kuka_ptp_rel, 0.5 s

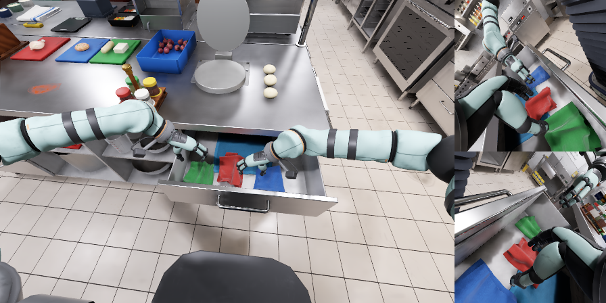R joints 78 47 -90 96 -89 36 134, 455 -40 772, 0 2 -100, 2 100 2, 61, tips 12 2 105, 17 76 105, 3 75 105. L joints 64 69 -66 109 120 -54 -30, 446 158 851, -1 -4 -100, -8 100 -4, 54, tips 13 -6 104, 18 -73 105, 3 -73 105. Torso joints 213. Base. Head 6 46. Camera 157 9 1324, 57 7 -82, 10 -100 -2

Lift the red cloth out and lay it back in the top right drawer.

R: PTP_REL {A1 3.99, A2 4.62, A3 -1.94, A4 10.97, A5 -7.51, A6 -0.55, A7 12.48}
R: GRIP(41.6)
R: SET_thumb({thumb_x 0.6, thumb_y 6.7, thumb_z -0.4})
R: SET_index({index_x 0.4, index_y -6.5, index_z -0.4})
R: SET_middle({middle_x 0.0, middle_y -5.2, middle_z -0.4})
L: PTP_REL {A1 0.00, A2 -0.03, A3 0.00, A4 -0.07, A5 0.04, A6 -0.03, A7 -0.03}
L: GRIP(54.4)
